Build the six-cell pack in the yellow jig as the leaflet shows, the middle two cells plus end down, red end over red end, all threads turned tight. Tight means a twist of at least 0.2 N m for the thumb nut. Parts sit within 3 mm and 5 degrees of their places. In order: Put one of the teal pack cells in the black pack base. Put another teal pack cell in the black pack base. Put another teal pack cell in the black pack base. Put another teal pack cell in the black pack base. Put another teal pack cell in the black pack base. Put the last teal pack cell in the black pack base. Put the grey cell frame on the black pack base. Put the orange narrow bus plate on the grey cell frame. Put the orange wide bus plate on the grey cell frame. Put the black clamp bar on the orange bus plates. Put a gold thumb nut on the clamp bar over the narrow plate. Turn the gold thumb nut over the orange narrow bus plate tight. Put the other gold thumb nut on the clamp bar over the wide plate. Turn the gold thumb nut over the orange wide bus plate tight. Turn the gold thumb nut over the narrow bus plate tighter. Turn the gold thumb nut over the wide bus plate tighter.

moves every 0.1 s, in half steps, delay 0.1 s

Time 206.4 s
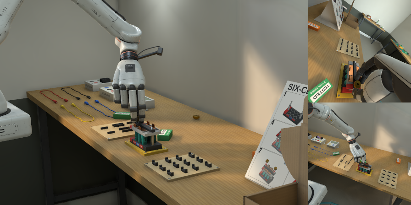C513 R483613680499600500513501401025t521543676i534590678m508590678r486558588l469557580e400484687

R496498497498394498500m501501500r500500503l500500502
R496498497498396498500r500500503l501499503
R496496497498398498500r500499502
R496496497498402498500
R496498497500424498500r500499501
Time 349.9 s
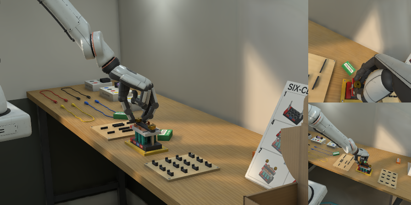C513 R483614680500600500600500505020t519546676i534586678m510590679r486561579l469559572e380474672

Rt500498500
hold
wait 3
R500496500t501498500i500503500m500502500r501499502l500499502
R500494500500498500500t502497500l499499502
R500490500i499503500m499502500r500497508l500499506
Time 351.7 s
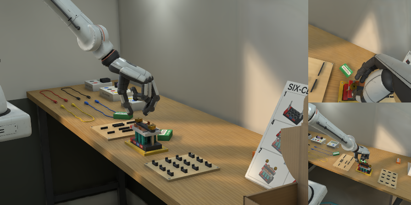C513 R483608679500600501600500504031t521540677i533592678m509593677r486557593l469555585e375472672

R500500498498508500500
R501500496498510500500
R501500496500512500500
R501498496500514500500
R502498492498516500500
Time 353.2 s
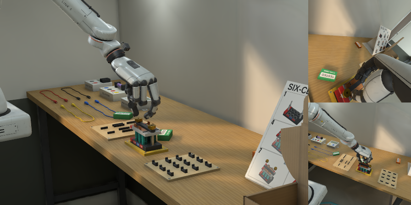C513 R487608672500600501581500442031t521540677i533592678m509593677r486557593l469555585e381474675

R507500485500536500500
R505498485500536500500
R505500487500536502500
R507500487500536502500
R507500485500536500500
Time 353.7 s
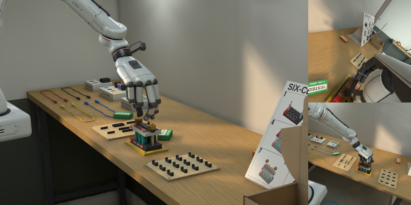C513 R489608668500600501556501417031t521540677i533592678m509593677r486557593l469555585e388477678

R507498485500536500500
R506498483498536502500
R505500485498536502500
R507500485500536500500
R507500485500536500500
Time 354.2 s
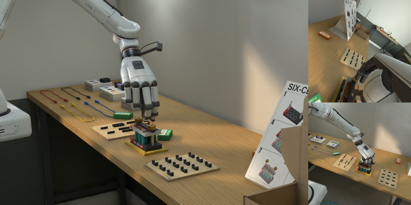C513 R491608664500600500525500403031t521540677i533592678m509593677r486557593l469555585e397481679

R505500485500534502500
R505500487500532502500
R505498487500528500500
R504498489500522500500
R502498490500520500500
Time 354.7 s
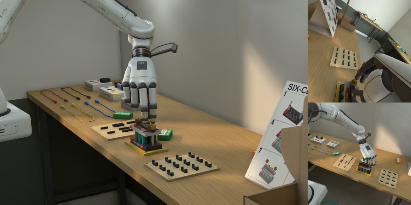C513 R493608660500600500494500400031t521540677i533592678m509593677r486557593l469555585e405486680

R502498492500520500500
R502500492500520500500
R504500493500520500500
R501498494500514500500
hold
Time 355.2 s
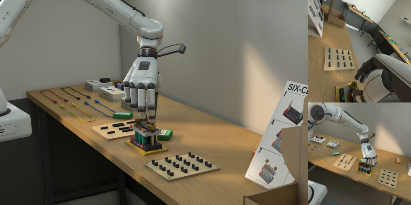C513 R494608658500600500474500403031t521540677i533592678m509593677r486557593l469555585e410490679

hold
hold
R498508500m500499500
R498518500t500502499i500498500m500498500
R498522500t500505499i500499500m500499500l501500499
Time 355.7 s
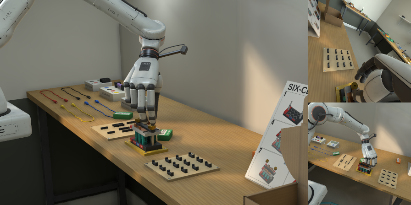C513 R494609658500600500472500404031t521540677i533592678m509592677r486557593l469555585e411490679

R498516500t501511498i500496499m500497499r499501497l501501497
R498514500t500501500i500499500m500499500r499500500l501500500
R498514500t500505498i500496499m500496499r500500498l500500499
Rt499494501i500501501m500500501r500500502l500500502
Rm500501501l500500501
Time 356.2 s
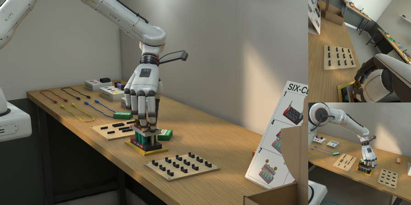C513 R495614658500600500472500404020t522547675i533588677m509589677r486557592l470555583e413492679

Ri500502501
Rt500503501i500495500m500496500
Rt500505500i500494500m500495500
Rt500506500m500495500
Rt500503499i500497499m500500499
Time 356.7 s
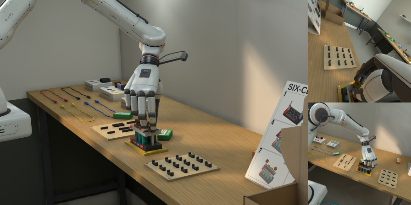C513 R494614657500600500472500404019t521546677i534587679m509586678r486557594l470555585e413492679

Rt501512496i499493497m500496497r500500497l501500497
Rt502521493i498488496m499491496r500500496l501501496
R498498500500520500500t503525491i497486495m499489496r500500496
R498498500500558500500t502523492m500491496r500500496l501501496
R500498498500584500500t502520494i498488496m500493497r500500496
R500498498502592500500t505522492i498487495m500491496r500501496l501501497
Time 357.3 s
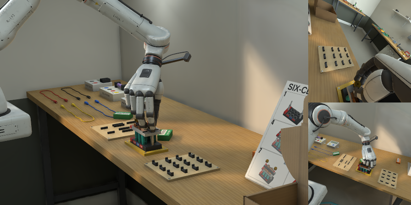C513 R494614658500600500461500408015t520549676i534586678m508584677r486557589l470556581e417496679

R498498500502576500500t509524491i497487495m499489495r500501496l500501497
R498498500502550500500r500501496l500501497
R500498498502528500500t513523492i497486495m500492497r500501496l500501497
R499496496502516500500i497484495m500494498l500501497
R498496498502512500500t514523493r499502498
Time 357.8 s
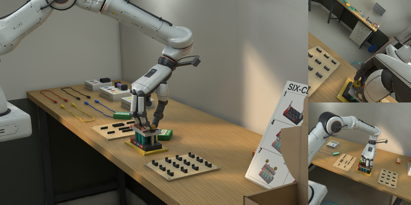C513 R495615658500600500413500451012t514551675i534586678m508582675r486558582l470558575e427507675

R498498498500510498500t514522493i496485495r499502498l500501498
R498498498500508498500t515520493i496487495m500495497
Rt516518494i496488496m500496498r500502499
R498498498502504500500t515517494
Rt510520493i497487495
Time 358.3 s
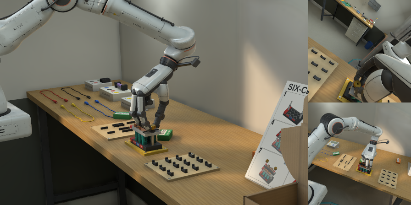C513 R495614658500600500409500458014t519549676i534586678m508583676r486561580l469560572e428508674

R498498500500502500500t509522493i497485495m500494498
Rt509525491i497484494m500493497
Rt509526491m500492497
Ri496484494
Rt507519494i497488496m500494498
Rt502506498i499496499m500498499
Rt500499500i500501500m500501500
Rt500499500i500501500m500501500
Rt501499500i500502500m500502500
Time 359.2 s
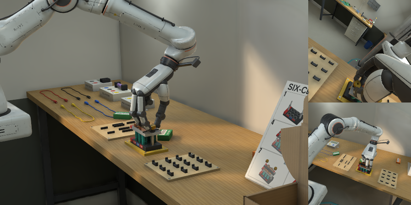C513 R495614658500600500409500459016t520548676i535586678m508584676r486561579l469560572e428509674

Rt501498500i500502500m500503500
Ri500502500
hold
Rt501499500i499501500m500501500r500499502l500499502
Rt501498501m500502501r500500505l501496504
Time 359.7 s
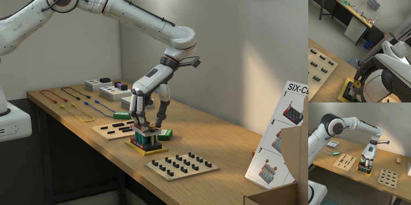C513 R495614657500600500409500459022t520545676i535590678m508587676r486561579l469560572e428509673

Rm501502501r500498505l500498506
Ri499500500m501502501r500497509l502497506
Rt500499500l501499508
Rr500499506
Rl500500503
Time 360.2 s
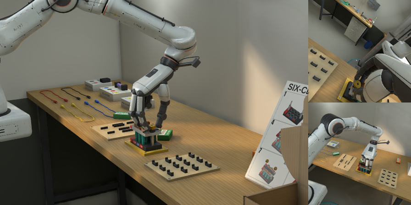C513 R495614658500600500409500459025t521543677i534590678m509590678r486558590l470555581e428509673

R498496500r500500502l500500501
R496482499r500499502
R494466499t500497500i500503500m500503500
R482448500t500492500i500508500m500509500
R467438501t500487500i500513500m500514500
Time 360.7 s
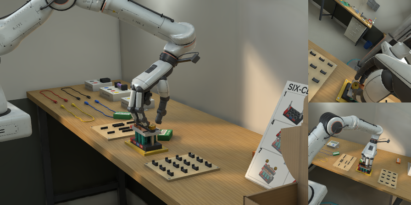C513 R494610657500600500409500459030t521541677i534592678m509592678r486557594l469555584e427507673

R451428502t500484500i500516500m500516500
R442426502t500483500i500517500m500517500
R444430503t500486500i500513500m500513500
R453440502
R463456500
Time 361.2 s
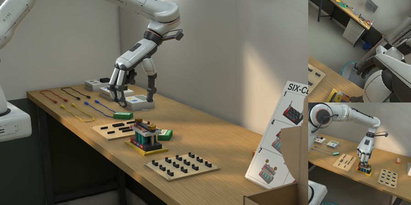C513 R482591658501600501409501459077t521517677i534615678m509616678r486557594l469555584e413492673

R473470501
R485484501
hold
hold
hold
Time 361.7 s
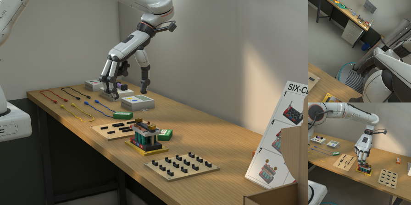C513 R477586658500600501409500459080t521516677i534617678m509617678r486557594l469555584e408487673

hold
hold
hold
hold
hold
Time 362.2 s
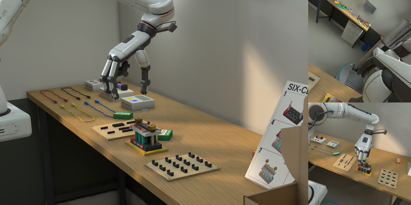C513 R477586658500600500409500459080t521516677i534617678m509617678r486557594l469555584e408488673

hold
hold
hold
hold
hold
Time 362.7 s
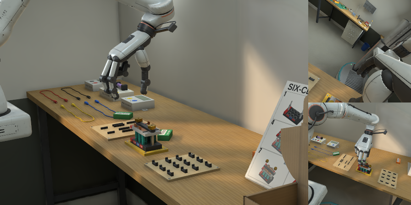C513 R477586658500600500409500459080t521516677i534617678m509617678r486557594l469555584e408488673

done
